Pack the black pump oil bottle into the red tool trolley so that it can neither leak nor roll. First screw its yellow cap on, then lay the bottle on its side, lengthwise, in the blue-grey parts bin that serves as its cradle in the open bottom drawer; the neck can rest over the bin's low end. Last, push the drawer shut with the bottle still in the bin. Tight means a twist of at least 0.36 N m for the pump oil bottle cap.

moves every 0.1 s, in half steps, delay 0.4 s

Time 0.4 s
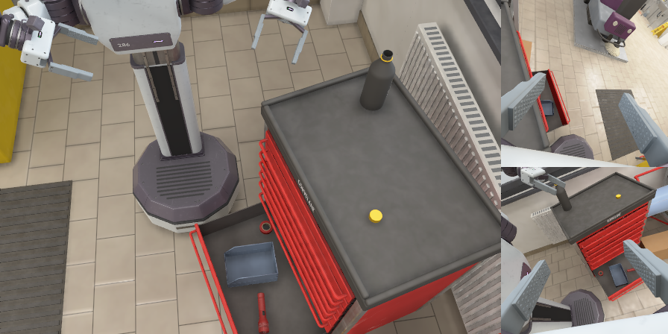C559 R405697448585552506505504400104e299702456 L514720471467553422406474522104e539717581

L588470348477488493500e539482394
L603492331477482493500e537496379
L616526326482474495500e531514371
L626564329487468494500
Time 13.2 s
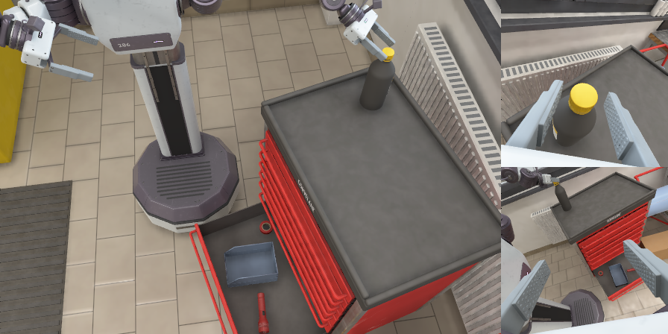C559 R405697447585552506505504400104e299702456 L601743495575550457451500413057e531686584

L431510544490506485523
L448542541491512487500
L473576529494516490510
L495598515496520493500
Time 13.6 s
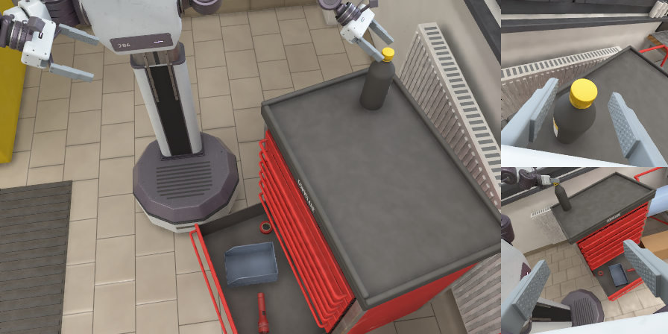C559 R405697447585552506505504400104e299702456 L597743497577547456451500413076e527688590

L504604507497522495503e465632527
L507600503498522497500e480578510
L506590506498520497500e496536500
L504574509498516497500e511510491
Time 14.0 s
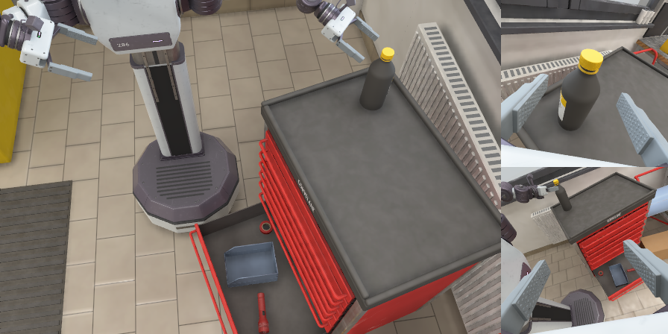C559 R404697448586552506505504400104e299702456 L588752504577538448444500417099e517714604

L501554509499512498500e513496491
L500530507e512492492
L500510504500502500500
hold
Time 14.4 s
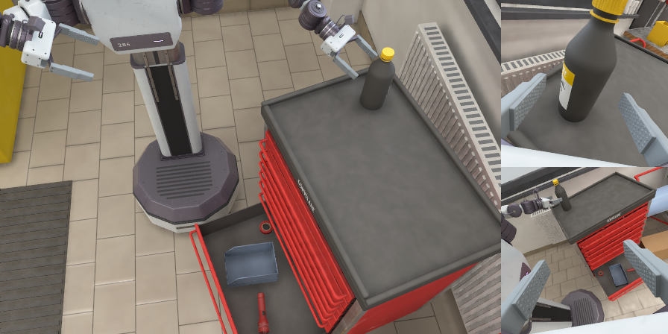C559 R405697447585552506505504400104e299702456 L590770504570535438434500425102e515725605

hold
hold
L510502489
L524506478
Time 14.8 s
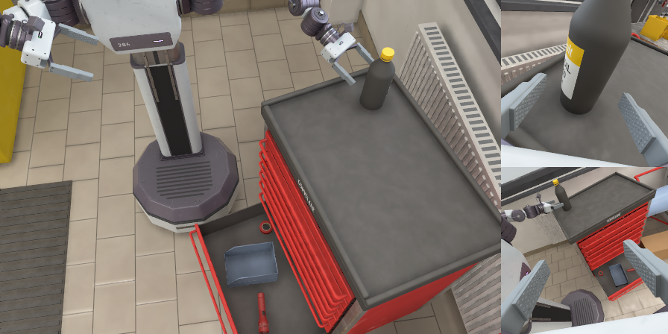C559 R405697447585552506505504400104e299702456 L590777505567534434430500429102e517724604

L533508467
L537510465
L537510465
L533508467
L531506471
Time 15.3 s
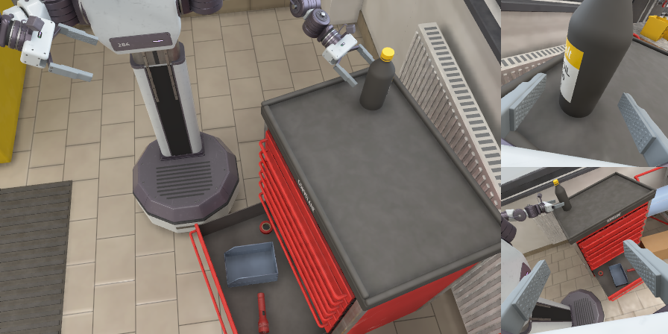C559 R405697448585552506505504400104e299702456 L593778502567534434430500429102e521726600

L526504474
L516502485
hold
hold
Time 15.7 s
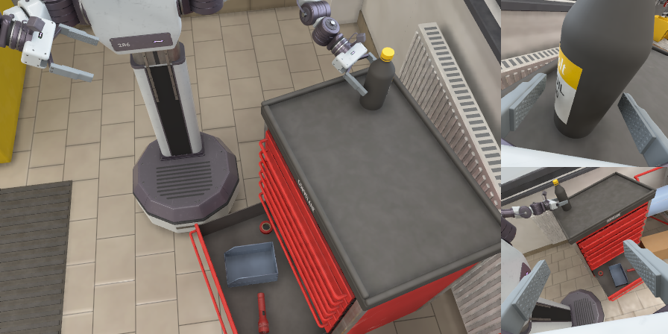C559 R405697447585552506505504400104e299702456 L600780496567534434430500429102e527727595

L497496502500500500460
L497496502500500500460
L497498502500500500460
L498498501500500500460
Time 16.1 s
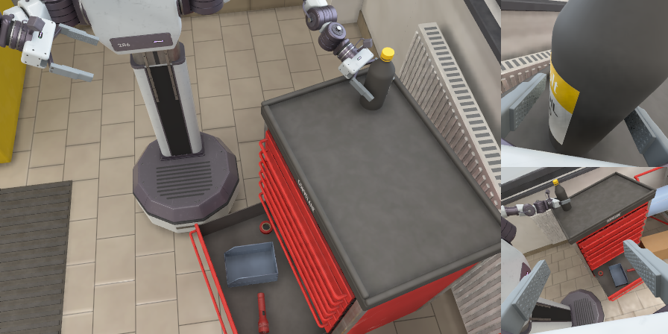C559 R405697447585552506505504400104e299702456 L604781492567534434430500429102e530728591

L498498501499500498460
L499498503499500498460
L499498503500500500490
L498498504500500500490
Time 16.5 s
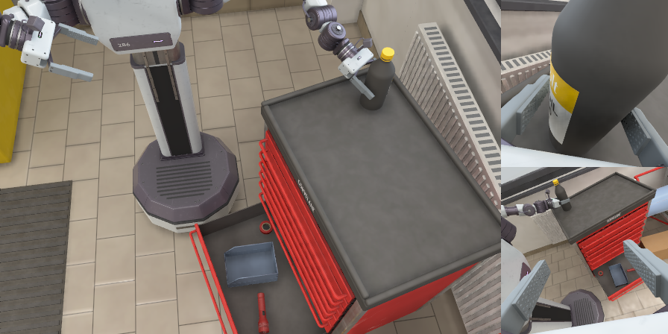C559 R405697447585552506505504400104e299702456 L604781492567535434430500429082e530728591

L498498504500500500490
hold
hold
hold
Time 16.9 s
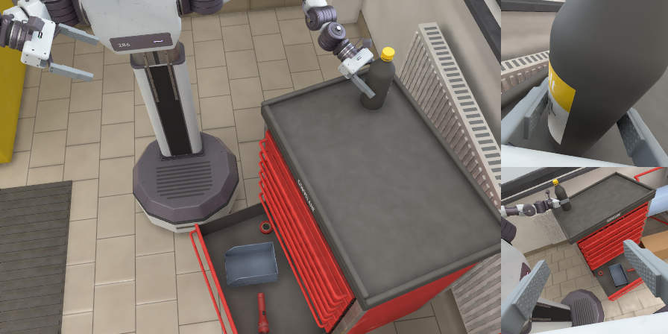C559 R405697447585552506505504400104e299702456 L604781492567534434430500429077e530728591

hold
R500506500495498503500 L498474501e498492504
R502512496492494505497 L496448500e495476510
R506518494488490508500 L484426486499506498500e497464509
